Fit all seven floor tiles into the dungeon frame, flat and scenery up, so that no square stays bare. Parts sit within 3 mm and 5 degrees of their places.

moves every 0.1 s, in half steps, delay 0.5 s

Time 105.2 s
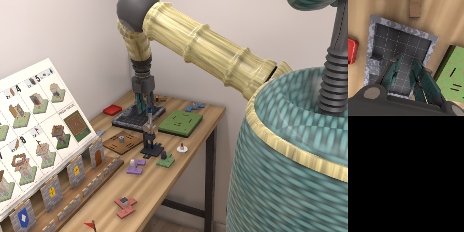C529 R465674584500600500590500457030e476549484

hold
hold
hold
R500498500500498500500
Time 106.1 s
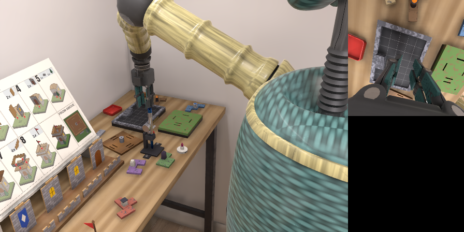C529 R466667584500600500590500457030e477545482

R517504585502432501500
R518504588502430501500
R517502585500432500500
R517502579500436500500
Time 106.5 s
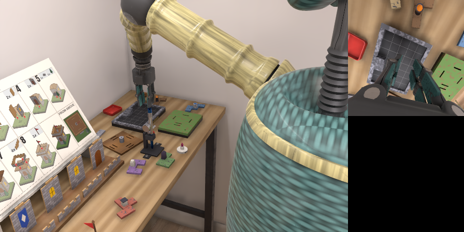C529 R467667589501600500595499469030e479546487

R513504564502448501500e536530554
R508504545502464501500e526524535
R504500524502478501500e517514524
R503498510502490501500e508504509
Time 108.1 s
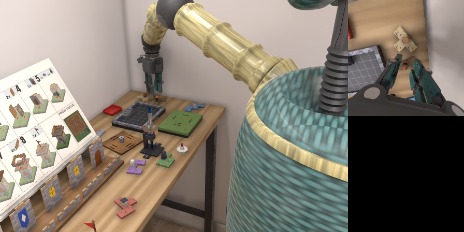C529 R474669623500600500581500559030e500558518

R500528500
R500520497500500500494
R500512497
hold
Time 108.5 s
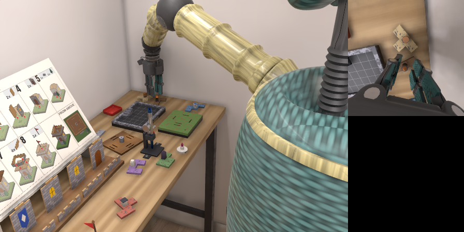C529 R474672623500600500581500559030e499559518

hold
R500498497502500501486
hold
hold
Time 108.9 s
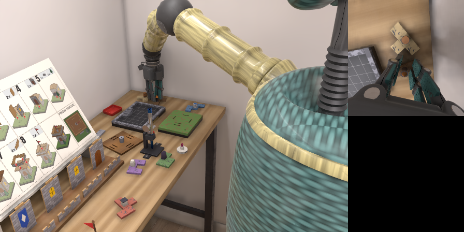C529 R474678623500600499581500559024e499563520

hold
R500498500500500500495
R500498500500500500504
hold
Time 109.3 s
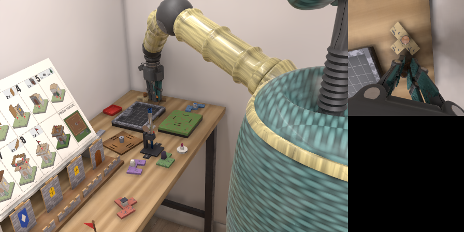C529 R474678623500600500581500559016e499563520

hold
hold
hold
hold
hold
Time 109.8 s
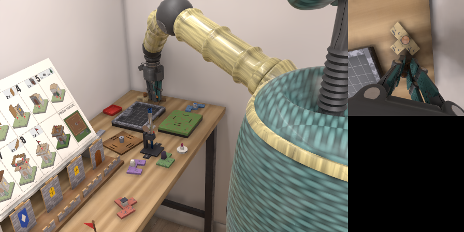C529 R474679623500600500581500559015e499563520

R500496497
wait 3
R498480496
R495462493500502500500
R484450485500506500500
R471450472500512500500e475476467
R454462461500518497500e465482457
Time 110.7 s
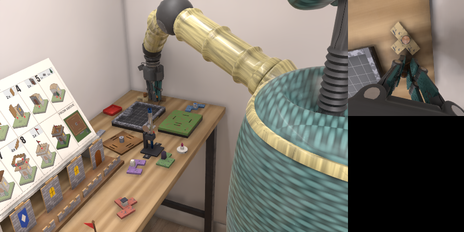C529 R474678623500600500581500559015e499562520

R440480450500522497500e462488455
R437494448500522500500e459496455
R440504447500522500500
R451514456500518500500
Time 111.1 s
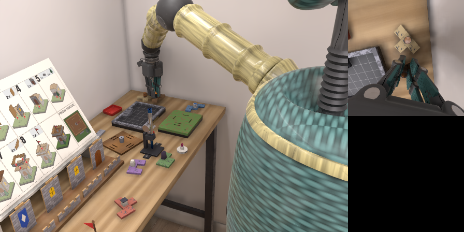C529 R472672621499600500582501557015e499558517

R464520469500514500500
R481520482499508502500
R492514494
R497506498500502500500
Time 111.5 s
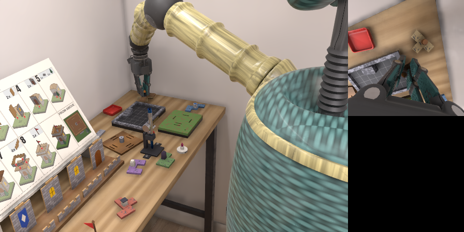C529 R460667612500600500590500544015e490555508

hold
hold
R501498498
hold
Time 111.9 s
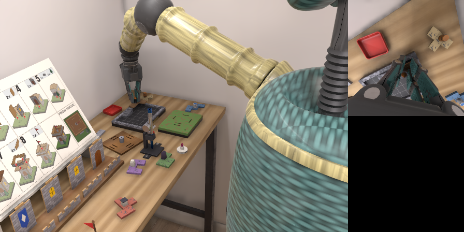C529 R452671604500600500594500533015e485557503

hold
hold
hold
hold
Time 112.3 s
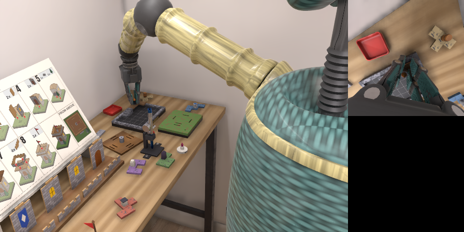C529 R451672604500600500595500533015e484558503

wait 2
R501498496
R501500496
R500504497
R501508498
R501508498
R500506500
R498506499
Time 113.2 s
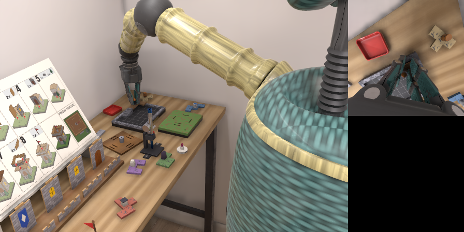C529 R452672604500600500594500533015e485558502

R498506499
R498504499
R498502499
hold
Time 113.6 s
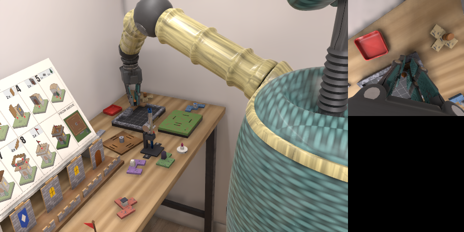C529 R452673604500600500594500533015e484558503

hold
hold
R500498500500500500510
R500498500500500500509
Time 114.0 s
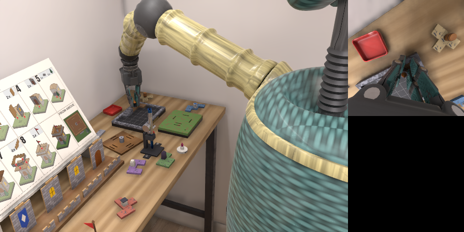C529 R451675604500600500594500533015e484559503

hold
hold
R500488497
R500470497
R497454495
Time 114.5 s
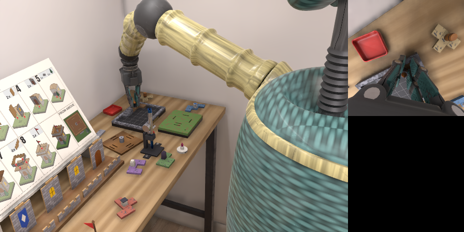C529 R451675604500600500594500533025e484560503

R493448489500504500500e496474479
R484452475502510501507
R472466455500516500500
R457476435500522500500
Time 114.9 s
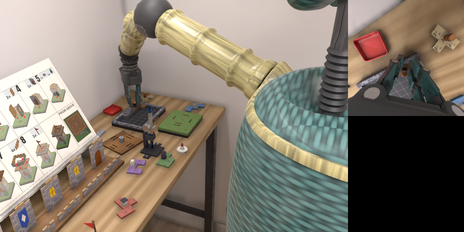C529 R451673604500600500594500533024e484559503

R443486420500528500500
R435496408500534500500e453494417
R433502404500534500500e450504415
R434508402500534497500
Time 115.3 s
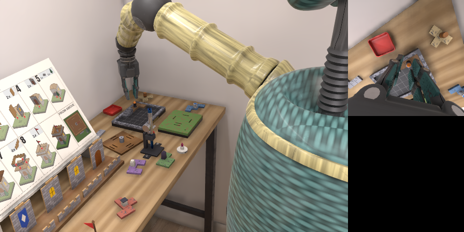C529 R447663599500600500597500526031e482551496

R434514402498536499500
R436518407500534500500
R440518412500532500500e466518430
R447518425500528500500e473520438
